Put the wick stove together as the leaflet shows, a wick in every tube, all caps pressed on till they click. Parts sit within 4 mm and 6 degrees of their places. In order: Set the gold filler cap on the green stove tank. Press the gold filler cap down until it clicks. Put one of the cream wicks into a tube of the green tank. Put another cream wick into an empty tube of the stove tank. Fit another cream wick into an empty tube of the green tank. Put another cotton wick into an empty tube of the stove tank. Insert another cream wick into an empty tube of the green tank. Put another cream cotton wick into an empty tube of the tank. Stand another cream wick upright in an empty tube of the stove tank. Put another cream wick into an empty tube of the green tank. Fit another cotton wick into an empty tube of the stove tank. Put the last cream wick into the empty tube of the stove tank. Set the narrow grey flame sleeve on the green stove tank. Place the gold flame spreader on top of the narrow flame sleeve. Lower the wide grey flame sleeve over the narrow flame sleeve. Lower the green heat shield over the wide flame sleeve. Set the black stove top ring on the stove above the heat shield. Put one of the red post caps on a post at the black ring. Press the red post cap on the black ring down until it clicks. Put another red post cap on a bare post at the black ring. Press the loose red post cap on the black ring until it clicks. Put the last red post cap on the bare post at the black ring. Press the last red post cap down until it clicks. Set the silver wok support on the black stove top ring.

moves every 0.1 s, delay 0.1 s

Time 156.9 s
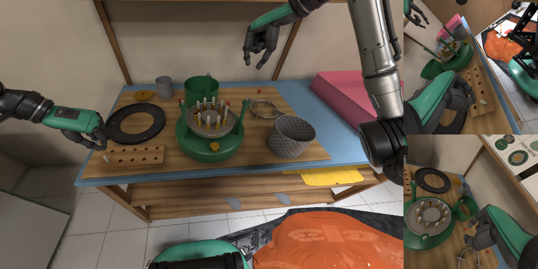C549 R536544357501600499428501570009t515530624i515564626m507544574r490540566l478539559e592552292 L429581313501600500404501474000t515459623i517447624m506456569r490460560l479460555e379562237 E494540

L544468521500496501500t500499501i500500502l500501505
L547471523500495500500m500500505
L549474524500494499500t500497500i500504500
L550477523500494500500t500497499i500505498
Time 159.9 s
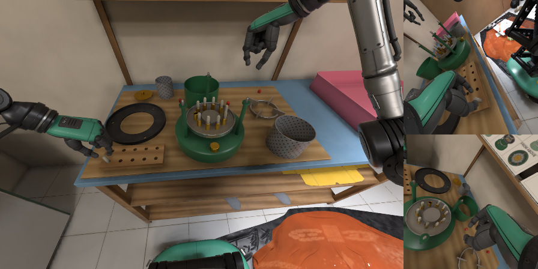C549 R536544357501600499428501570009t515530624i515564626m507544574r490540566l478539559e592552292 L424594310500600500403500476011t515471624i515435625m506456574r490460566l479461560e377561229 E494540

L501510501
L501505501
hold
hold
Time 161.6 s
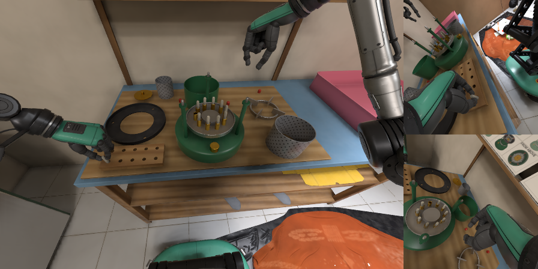C549 R536544357501600499428501570009t515530624i515564626m507544574r490540566l478539559e592552292 L424597310500600499403500476000t515465624i516444625m506456572r490460564l479461558e378563230 E494540

Lt501491497m500500497r500500497l501500498
L501499501t501492498i501508497m500500497l501499498
L501491501m500500497r500500497l501499498
L502481501m500500497r500500497l500500498
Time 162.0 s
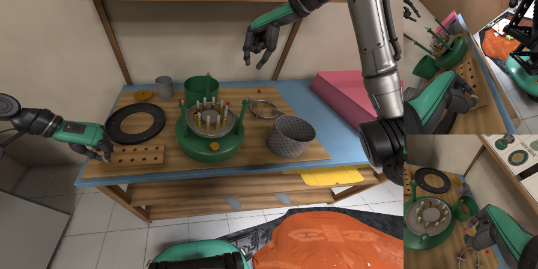C549 R536544357501600499428501570009t515530624i515564626m507544574r490540566l478539559e592552292 L424596310500600499403500476000t515464624i516444625m507456568r491460561l479460555e378563230 E494540

L507468504501499500500
L515461507500498500500m500500497r500499497l500500498
L527459513500497500500
L537462518500496500500m500500497l500499498
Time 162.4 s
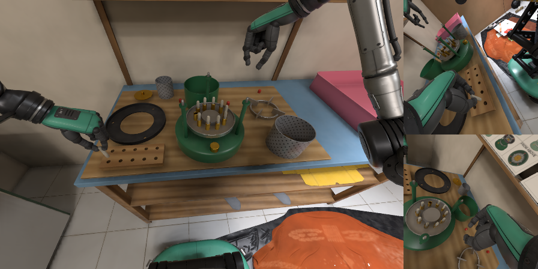C549 R536544357501600499428501570009t515530624i515564626m507544574r490540566l478539559e592552292 L429582313500600499403500474000t515464624i516444625m507456565r491459558l479460553e379562237 E494540

L544467521500495500500
L547471523500495500500m500499498r499499499
L549475524500495500500
L550477524500494500500
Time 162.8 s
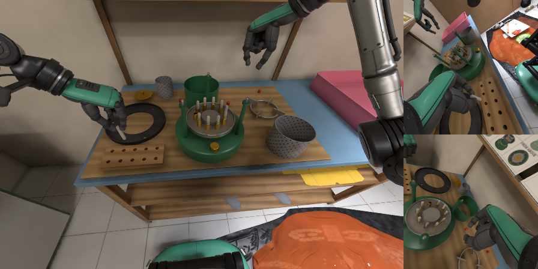C549 R536544357501600499428501570009t515530624i515564626m507544574r490540566l478539559e592552292 L447570321500600499405499468000t515464624i516444625m507455563r490459557l479459552e387564256 E494540

L551479524500494499500r500498499l500499499
L551480524501494499500
L551482524501495500500
L551484525501495500500
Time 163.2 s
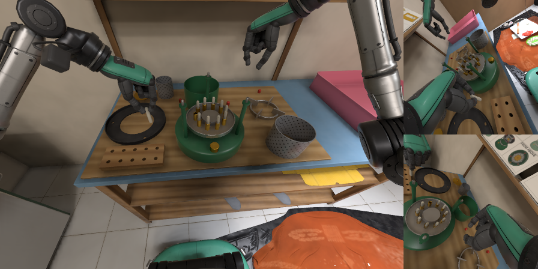C549 R536544357501600499429501570009t515530624i515564626m507544574r490540566l478539559e592552292 L467561330500600499408499460000t515464624i516444625m507455563r490457556l478458551e400561272 E494540

L552487526500495500500
L552492526500495499500
L549502524501495499500
L543512521501496499500
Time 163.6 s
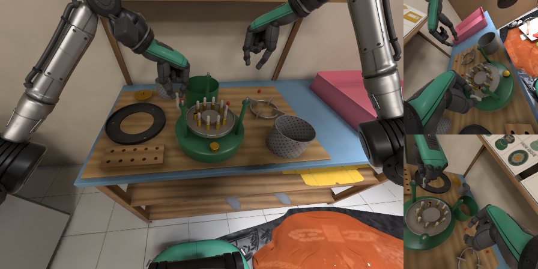C549 R536544357501600499428501570009t515530624i515564626m507544574r490540566l478539559e592552292 L487558340500600498411499455000t515464624i516444625m507455563r490457556l478458551e415556284 E494540

L528518514501497500500
L513520508
L503515503
L501508502
